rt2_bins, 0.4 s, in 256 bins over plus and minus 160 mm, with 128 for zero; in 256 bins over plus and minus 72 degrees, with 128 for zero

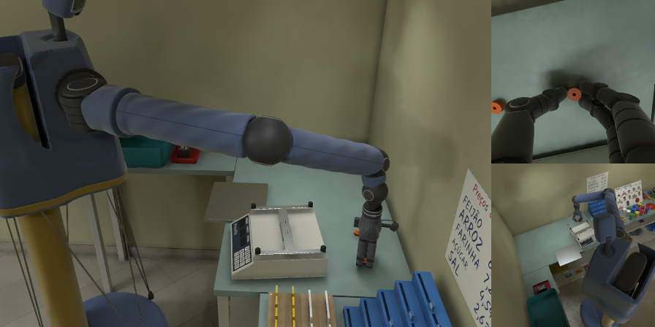R 798 -677 23, 1 0 -100, -70 -71 0, 19, tips 0 -22 176, 15 20 178, -15 21 178. Base. Camera -79 -1553 1048, 39 78 -49, 89 -45 -1

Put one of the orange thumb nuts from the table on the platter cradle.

0 128 128 128 128 128 128 255 128 134 125 128 124 126 128 124 126 128 128 128
